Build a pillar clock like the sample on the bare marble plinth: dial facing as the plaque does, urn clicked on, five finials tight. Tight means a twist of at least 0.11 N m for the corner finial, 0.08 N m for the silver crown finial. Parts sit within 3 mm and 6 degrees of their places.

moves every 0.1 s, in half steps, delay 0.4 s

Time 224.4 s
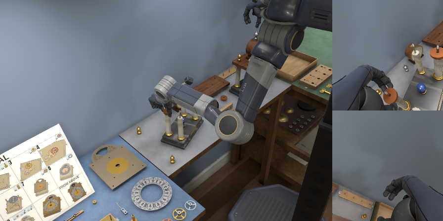C539 R593686642500600500447500584042t514518624i524575625m506575625r490540566l478539559e685621618 L485721526512599506544500410029t515476625i524432626m506433626r490458556l478458551e538670439

Lr500501506l500501503
Lr500500504l501502503
Lr500501503l501502503
Lr500500502
L501498499r500500502l500500502
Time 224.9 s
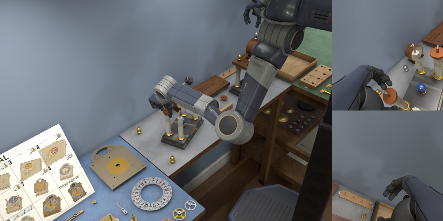C539 R593686642500600500447500584042t514518624i524575625m506575625r490540566l478539559e685621618 L485721526512599506544500410042t515482625i524425626m506425625r490460559l478460554e538670439

L501490499r500500502
L501478499r500500502l500500501
L507468507500504500500l500500502
L519462520499508501500r500499501
L538458538499512501500
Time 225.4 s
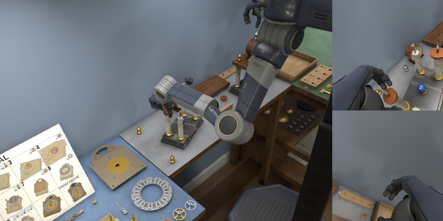C539 R593686642500600500447500584042t514518624i524575625m506575625r490540566l478539559e685621618 L485721526512599506544500410043t515482625i524424626m506424625r490460564l479461558e538670439

L560456553497518503500e472488515
L576464559497522506500e472490518
L586476560499522504500
L593490558499522504500
L596506555500524506500
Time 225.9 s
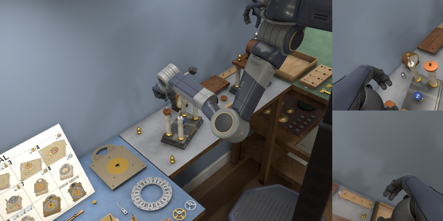C539 R592686642500600500447500584042t514518624i524575625m506575625r490540566l478539559e685621618 L491711532512599505538500407043t515482625i524424626m506424625r490460566l478461560e535668439

L592522554500524506500
L585536556502526504500e493516543
L577548558502528504500e491514549
L569558561500528506500e491516557
L562564562500528506500e493514564
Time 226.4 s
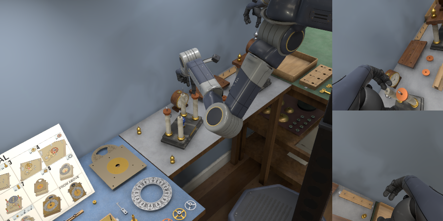C539 R593686642500600500447500584042t514518624i524575625m506575625r490540566l478539559e685621618 L515709548507600501516500401043t515482625i524424626m506424625r490460566l478461560e530669446

L554568563503528506500e492510568
L551570563503528506500e492508571
L549570564503526506500e493504578
L549568564503526506500
L549568564503528506500
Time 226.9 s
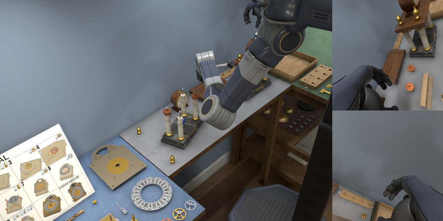C539 R593686642500600500447500584042t514518624i524575625m506575625r490540566l478539559e685621618 L534724566502600499490499401043t515482625i524424626m506424625r490460566l478461560e528673461

L547566562505528507500
L542562558506526505500
L533552544504518504500
L520540526504510504500
L508526512504506501500
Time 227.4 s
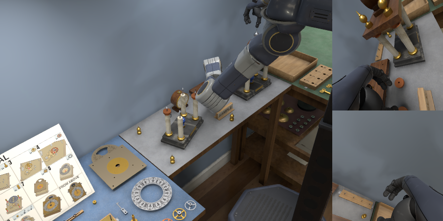C539 R593686642500600500447500585042t514518624i524575625m506575625r490540566l478539559e685621618 L548744584497600500463499407043t515482625i524424626m506424625r490460566l478461560e527673484

L501512501
hold
hold
hold
L501506499
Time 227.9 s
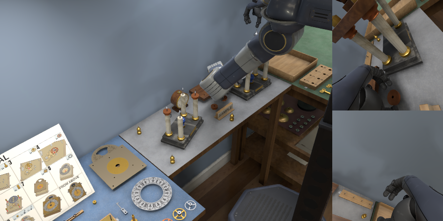C539 R593686642500600500447500585042t514518624i524575625m506575625r490540566l478539559e685621618 L555756593494600503451500413043t515482625i524424626m506424625r490460566l478461560e532673500

L500514500
L500514497501498501500
L500512497
L500506497500500500500
hold
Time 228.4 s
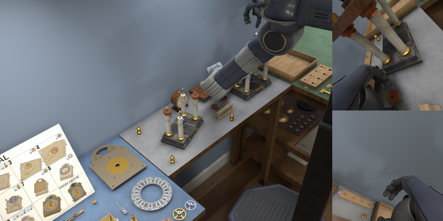C539 R593686642500600500446500584042t514518624i524575625m506575625r490540566l478539559e685621618 L555757593494600503451500413043t515482625i524424626m506424625r490460566l478461560e532673500

L500498497
hold
Lt500495500i500506500m500505500
hold
Lt500495500i500507500m500505500
Lt500495500i500507500m500505500
Lt500495500i500507500m500505500
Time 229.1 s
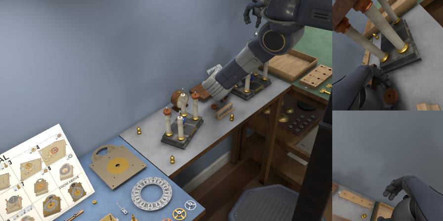C539 R593686642500600500447500584042t514518624i524575625m506575625r490540566l478539559e685621618 L554759593494600503452500412043t515482625i524424626m506424625r490460566l478461560e534674501

Lt500501500i499502500m500505500
Lt500497499i499504499m500501499
Lt501490498i499506498m500503498r500500499l501499499
Lt501484496i499508498m500504498r500500497l501500497
Ll501499497
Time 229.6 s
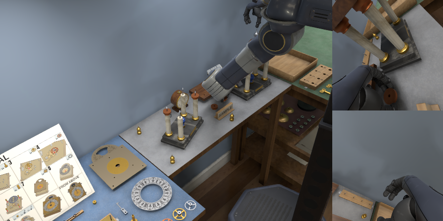C539 R593686642500600500447500584042t514518624i524575625m506575625r490540566l478539559e685621618 L554759593494600503452500412029t515477625i525433626m506432626r490460566l478461560e534674501

L500496497i499508498m500505499r500500497
L497484494t502486497m500506498r500500497l501500498
L490468491500498500500i498509497l500500498e478492485
L475454480501494501500r500500497l500500498e469490469
L459446468500492500500t502485497l500500498
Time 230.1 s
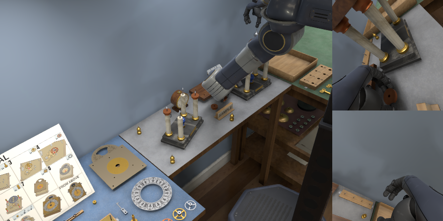C539 R593686642500600500447500584042t514518624i524575625m506575625r490540566l478539559e685621618 L554759593494600503452500412027t514476624i524434626m506433625r490460563l479461557e534674501

L447438460500490500500t502484496i499509498r500499497l500499498
L439434457500488500500l500499498
L434432456500488500500r500499498l500499498
L434430456499488499500e472482445
L436430455499486499500i498510497r499499499l500499499e472478447
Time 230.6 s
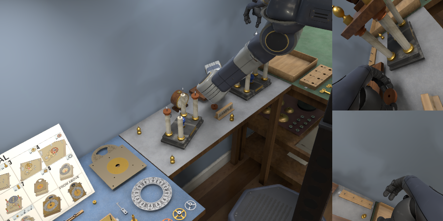C539 R593686642500600500446500584042t514518624i524575625m506575625r490540566l478539559e685621618 L549750589494600503455500410027t515476624i524434626m506433625r490460560l479460554e528672493

L434432453500486500500e477476449
L434432453500488500500
L436430455499488499500r500499499
L436430455499488499500
L436434452500488500500
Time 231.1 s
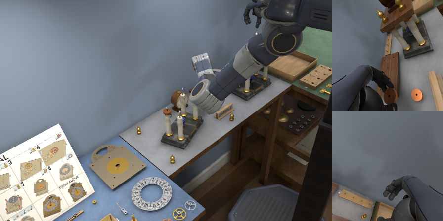C539 R593686642500600500447500584042t514518624i524575625m506575625r490540566l478539559e685621617 L531732578493600503467501406027t515475624i525434626m506433625r490458557l478459552e521669476

L440446450500488500500
L446460453499490499500
L459482465499492501500e495484476
L472500477
L487504488500498500500
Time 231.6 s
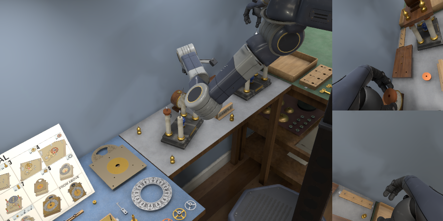C539 R593686642500600500447500584042t514518624i524575625m506575625r490540566l478539559e685621617 L513713565493600502478501402027t515475624i524434626m506433625r490457556l478458551e517663462

hold
hold
L503504500
L506510500
L504510498
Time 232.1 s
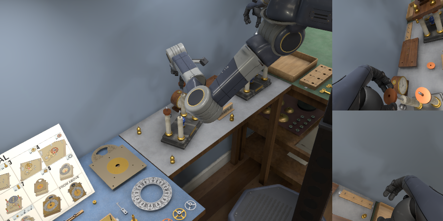C539 R592686642500600500447500584042t514518624i524575625m506575625r490540566l478539559e685621618 L503709557493600502485501401027t515475624i524434626m506433625r490457556l478458551e517660456

L501508499
L501508499
L501508499
L501506499
L501508499
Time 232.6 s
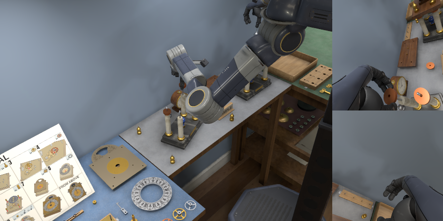C539 R593686642500600500447500584042t514518624i524575625m506575625r490540566l478539559e685621617 L503711558493600502485500401027t515475624i524434626m506433625r490457556l478458551e518661456

L501512499
L503516497
L501524499
L501530499
L501524499
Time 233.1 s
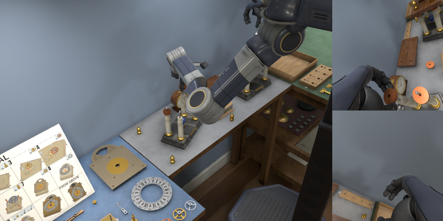C539 R593686642500600500446500584042t514518624i524575625m506575625r490540566l478539559e685621618 L503713558493600502485500401027t515476624i524434626m506433625r490457556l478458551e518662456

L500516497
L501508499
hold
hold
Lt501492498i499505499m500503499
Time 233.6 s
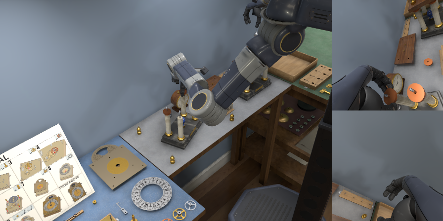C539 R592686642500600500447500584042t514518624i524575625m506575625r490540566l478539559e685621618 L503720558493600501485500401027t515476624i524434626m506433625r490457556l478458551e520664457

Lt500501500i500501500m500501500
Lt500501500i500498500m500498500
Lt500502500i500497500m500497500
L501498496t500503500i500496500m500496500
Lt500506500i500492500m500494500r500501502l500501501
Lt500504500m500495500r500503503l500500503
Lt501501500m500496500r500502506l500501504
Lr500501504
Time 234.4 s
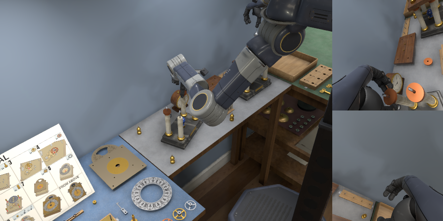C539 R593686642500600500447500584042t514518624i524575625m506575625r490540566l478539559e685621618 L503721558493600502485500401031t514478624i524432626m506432625r490457556l478458551e521665457

Ll501502504
Lr500500502
Lr500500502l501501503
L501492499r500500502
L501480499r500500502l500500502
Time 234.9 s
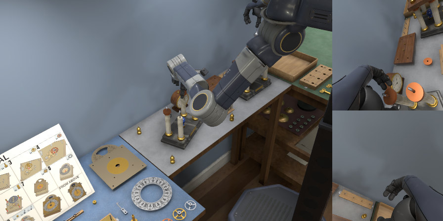C539 R593686642500600500447500584042t514518624i524575625m506575625r490540566l478539559e685621618 L503721557493600502485500401043t515482624i524424626m506425625r490460561l478459555e521665457

L510466501499500499500r500500502e486484501
L526458505e483480504
L542470522496502499500r500500501
L555494550496504499500
L561524561497506497500
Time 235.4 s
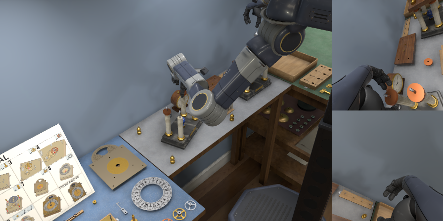C539 R593686642500600500447500584042t514518624i524575625m506575625r490540566l478539559e685621618 L503719558493600502485501401042t515482624i524424626m506425625r490460564l479461559e520664457

L562556554498506496500
L563576538501504496500
L562584524503504497500e525534529
L560586514503504497500e527532524
L557588512503504497500e532532524
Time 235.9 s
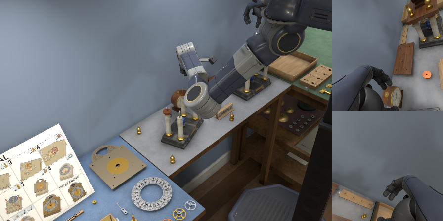C539 R593686642500600500447500585042t514518624i524575625m506575625r490540566l478539559e685621618 L515716567495600498482498402042t515482624i524424626m506425625r490460566l478461560e517663465

L554586512e535528527
L553580510501504499500
L541566508
L526550505501500499500
L511530500501500499500
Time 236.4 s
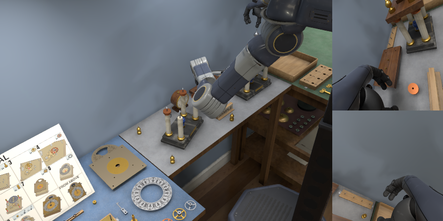C539 R593686642500600500447500584042t514518624i524575625m506575625r490540566l478539559e685621617 L531739575499600499478499402042t515482624i524424626m506425625r490460566l478461560e524672474

L503512497
hold
hold
hold
L501506496
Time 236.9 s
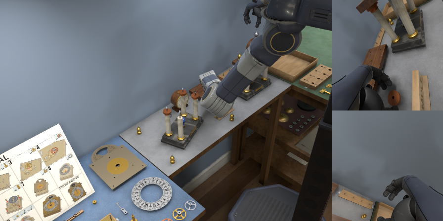C539 R593686642500600500447500584042t514518624i524575625m506575625r490540566l478539559e685621618 L541755577500600499476499403042t515482624i524424626m506425625r490460566l478461560e530676480

L501514496501500501500
L500516497
L500514497
L501508499
hold
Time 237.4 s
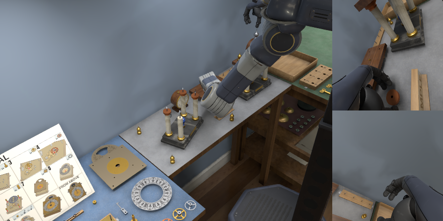C539 R593686642500600500447500584042t514518624i524575625m506575625r490540566l478539559e685621618 L541757577500600500476500403042t515482624i524424626m506425625r490460566l478461560e531677480

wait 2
Lt500495500i499507499m500505500
hold
Lt500495500m500505500
Lt500496500i500504500m500505500
Lt500496500m500505500
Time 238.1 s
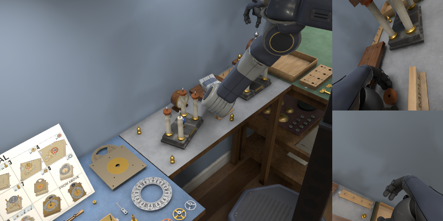C539 R593686642500600500447500584042t514518624i524575625m506575625r490540566l478539559e685621618 L541760577500600500476500403042t515482624i524424626m506425625r490460566l478461560e532677481

Lt500501500i500499500m500505500
Lt500496499i500501500m500501499
Lt500490498i499503500m500503499r500500498l501500498
Lt501485497i499505499m500504498r500500497
Lt501490498l501500497
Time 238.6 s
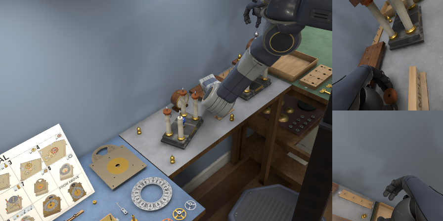C539 R593686642500600500447500584042t514518624i524575625m506575625r490540566l478539559e685621618 L541759577500600500476500403030t515477625i524432625m506432625r490460566l478461560e532677481

L500490494t501489498i500506499m500506498r500500497l501500497
L498474493i500506499r500500497
L495456482r500500497l500500498e487494472
L489440465r500500497l500500498e485492451
L485428448t500487497i499506498m499507498l500500498e490490437
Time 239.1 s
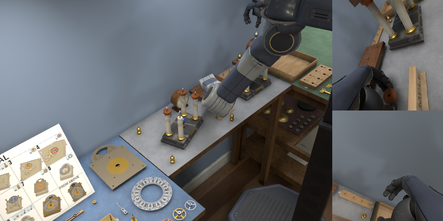C539 R593686642500600500447500584042t514518624i524575625m506575625r490540566l478539559e685621618 L541759577500600500476500403028t515475624i523432625m506432625r490460563l479461558e532677481

L485422437t501485496i499507498r500499497l500499498e493486428
L487418431500498500500l500499498e494482424
L490420428e494476424
L487422426m500508497r500499499l500499499
L481424423497498500500
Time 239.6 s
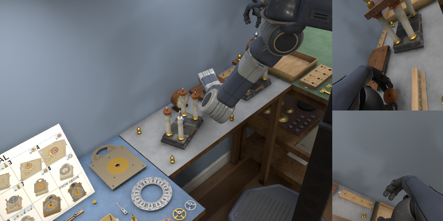C539 R593686642500600500446500584042t514518624i524575625m506575625r490540566l478539559e685621618 L538747571499600501476500403028t515475624i524433625m506432625r490460559l479461554e530676470

L471430422
L458440421499498499500r499499499l500499499
L444450425500498497500
L432460429500498497500
L421468433499496499500
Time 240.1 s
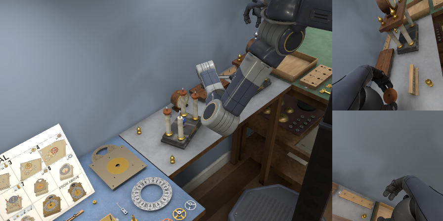C539 R593686642500600500447500584042t514518624i524575625m506575625r490540566l478539559e685621618 L534725551499600501478501402027t515475624i524433625m506433625r490459557l478459552e529669449

L417474437499496499500
L418478441500496500500
L423480448500496500500e498474482
L440486459500496500500
L459498471
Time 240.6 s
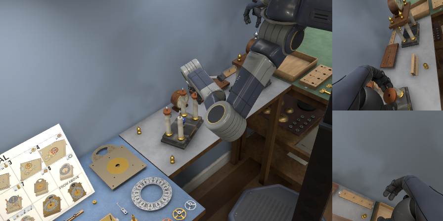C539 R593686642500600500446500584042t514518624i524575625m506575625r490540566l478539559e685621618 L518712532500600501481501402027t515475624i524433625m506433625r490458556l478458551e530657432

L478506483
hold
hold
hold
hold
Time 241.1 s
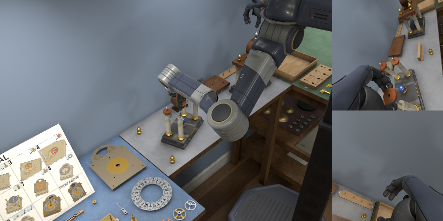C539 R592686642500600500447500584042t514518624i524575625m506575625r490540566l478539559e685621618 L499709519500600501484501401027t515475624i524433625m506433625r490458556l478458551e530652427

L501504499
L501510499
L501510499
L503508500
L503508500
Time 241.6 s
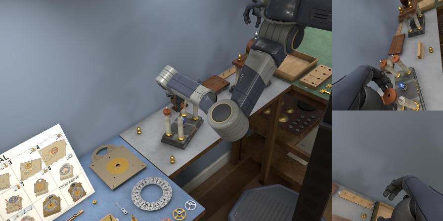C539 R593686642500600500447500584042t514518624i524575625m506575625r490540566l478539559e685621618 L498709519500600501484501401027t515475624i524433625m506433625r490458556l478458551e531652427

L501508499
L501508499
L501508499
L501512499
L501516499
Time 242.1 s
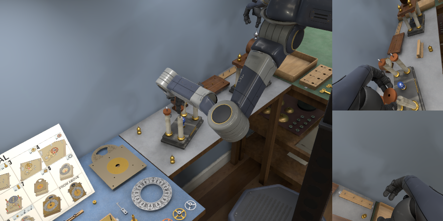C539 R592686642500600500447500584042t514518624i524575625m506575625r490540566l478539559e685621618 L498712519500600501484501401027t515475624i524433625m506433625r490458556l478458551e531653428

L501524499
L501530499
L501524499
L501516499e496502504
L501508499
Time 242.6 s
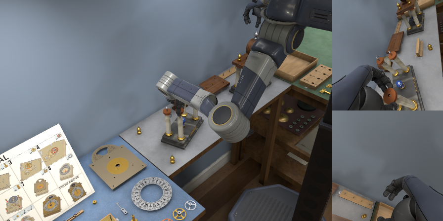C539 R592686642500600500447500584042t514518624i524575625m506575625r490540566l478539559e685621618 L498715519500600501484501401027t515475624i524433625m506433625r490458556l478458551e532655428

hold
hold
Lt500493499i499504499m500504499
Lt500501500i500501500m500501500
Lt500502500i500498500m500498500
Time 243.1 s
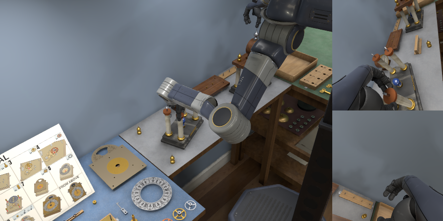C539 R593686642500600500447500584042t514518624i524575625m506575625r490540566l478539559e685621618 L498721519500600501484501401027t516475624i524433625m506433625r490458556l478458551e532657429

L501500499t500502500i500497500m500497500
Lt500503500i500496500m500496500
Lt500505500i500494500m500494500r500501502l500501501
L501498499t500504500r500501506l501502505
Lr500501505l500501503
Ll501501505
Lr500500502l501501504
Lr500500502
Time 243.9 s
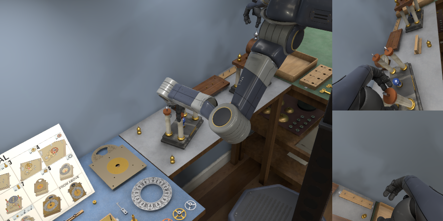C539 R592686642500600500447500584042t514518624i524575625m506575625r490540566l478539559e685621618 L498721519500600501484501401039t515481625i524427625m506427625r490459557l478459552e532657430

Lr500500502l500501502
L501494499r500500502
L501486499r500500502l500500501
L501480499r500500502
L501478499
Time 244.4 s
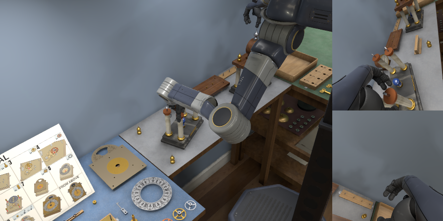C539 R593686642500600500447500584042t514518624i524575625m506575625r490540566l478539559e685621618 L498721519500600501484501401042t515482625i524425625m506425625r490459563l479461558e532657430

L501482499
L501490499
hold
hold
hold
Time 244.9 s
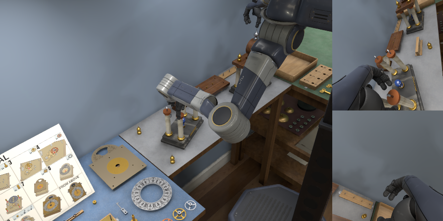C539 R593686642500600500447500584042t514518624i524575625m506575625r490540566l478539559e685621618 L498717519500600501484501401042t515482625i524425625m506425625r490460565l478461559e532656429

Lt500503500i499495501m500498500r500500501
Lt499512501i499488502m500490501r500503512l501502505
Lt500523500i498478500m499479501r498488541l501499526
Lt500524499i498478499m498477501r497459554l497476546
Lt500519497i498485498m498479499r497435540l492440538
Li499491498r500452516l492438516
Lt500504499r501476500l497464498
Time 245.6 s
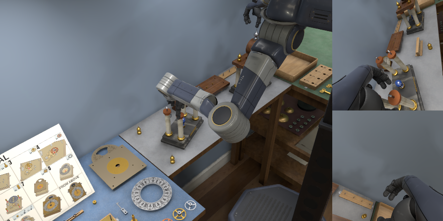C539 R592686642500600500447500584042t514518624i524575625m506575625r490540566l478539559e685621618 L498716519500600501484501401057t515489625i523416627m506419626r490462574l479463563e532655429

Lr500488498l500488495
Ll500494497
Lt500502499i500497499m500494499l499502501
Lt500504499i500497499r500493498l498506503
Li500497499m500495499l498506503
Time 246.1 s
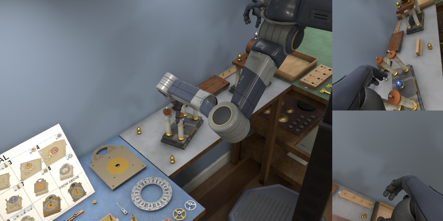C539 R592686642500600500447500584042t514518624i524575625m506575625r490540566l478539559e685621618 L498716519500600501484501401096t515513623i521395625m504394625r488400623l472401605e532655429

Li500496498l498506503
Lm500499500l499506502
Lm500499500l499506502
Ll499506502
Li500497499l499506502
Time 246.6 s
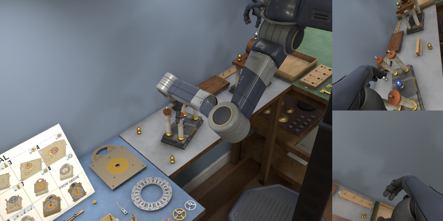C539 R592686642500600500447500584042t514518624i524575625m506575625r490540566l478539559e685621618 L498716519500600501484501401096t515516621i521392623m504388624r487388620l470404606e532655429

Ll499506502
Ll499506501
Li501497499l499506501
Ll500506501
Ll500506501
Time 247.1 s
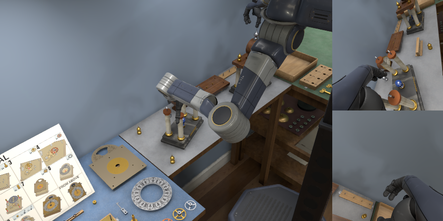C539 R592686642500600500447500584042t514518624i524575625m506575625r490540566l478539559e685621618 L498716519500600501484501401096t515516622i521392623m504387624r487387620l468414610e532655429

L504498501500498500500i500499500l503513501
L510492512500496500500l503513500
L520486526501492499500l504512499
L530478541503490497500l505512498
L536474552504488496500l505511497e484498515
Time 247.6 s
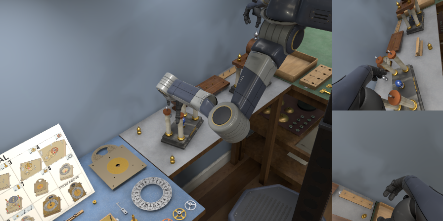C539 R592686642500600500447500584042t514518624i524575625m506575625r490540566l478539559e685621618 L498716519500600501484501401096t515516621i522389622m504387624r487387620l467424612e532655429

L539474558504486496500l505511497
L542478558503484497500l504511496
L544486559503484497500l504511495
L542496560503484494500l504510495
L538508562501484496500l504510494
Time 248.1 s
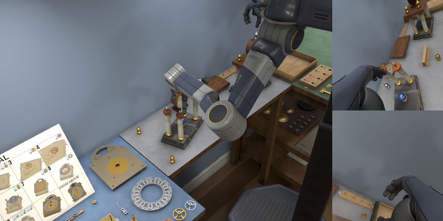C539 R593686642500600500447500584042t514518624i524575625m506575625r490540566l478539559e685621618 L505711529503600503493503400096t515516621i522388622m504387624r487387620l474445610e530655431

L538516562501484496500l504509493
L537524561500484494500l503509493
L532530559498484496500l502506494
L528532558498484496500l502504495
L525534558501482496500l501502496e510534558
